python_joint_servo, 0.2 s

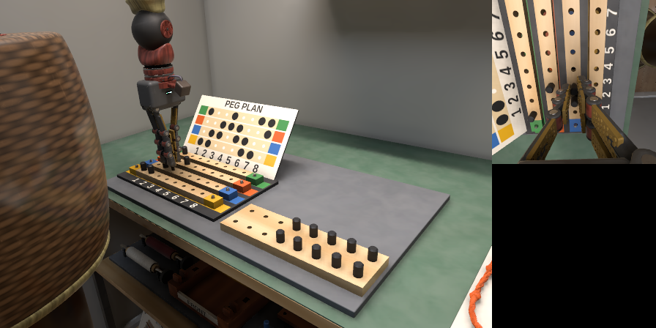R joints 6 22 60 93 -2 5 -78, 421 -40 73, 0 0 -100, -97 26 0, 11. Torso joints 450. Camera -222 -580 386, 81 43 -39, 45 -89 -6
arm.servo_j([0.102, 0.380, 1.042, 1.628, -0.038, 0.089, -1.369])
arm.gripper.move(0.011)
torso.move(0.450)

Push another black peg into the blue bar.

arm.servo_j([0.100, 0.406, 1.050, 1.606, -0.048, 0.079, -1.358])
arm.gripper.move(0.000)
